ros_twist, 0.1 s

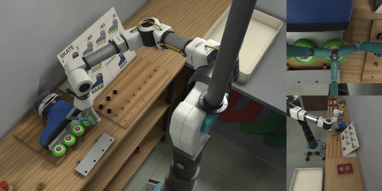R 496 27 55, 0 0 -100, -51 -86 0, 13, tips 0 -13 168, 11 7 168, -11 6 167. Base. Camera -178 689 1487, 30 -52 -80, -84 -55 4

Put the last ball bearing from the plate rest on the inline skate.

twist: {linear: {x: 0.001, y: 0.000, z: 0.109}, angular: {x: 0.00, y: 0.00, z: 0.00}}
gripper: {position: 0.013}
thumb: {thumb_x: 0.000, thumb_y: 0.000, thumb_z: 0.000}
index: {index_x: 0.000, index_y: 0.000, index_z: 0.000}
middle: {middle_x: 0.000, middle_y: 0.000, middle_z: 0.000}
cmd_vel: {linear: {x: 0.000, y: 0.000}, angular: {z: 0.00}}
